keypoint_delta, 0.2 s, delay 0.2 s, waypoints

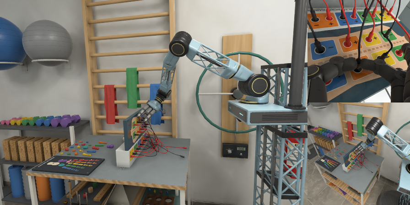R -89 346 1429, -61 73 -30, -5 -42 -91, 4, tips 0 -15 158, 30 94 177, 0 12 160, -30 94 177. Camera 1394, -1 15 99, 100 4 0

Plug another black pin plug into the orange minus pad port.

R491499498500498495501502504t500517489i500499500m500473481r500500500
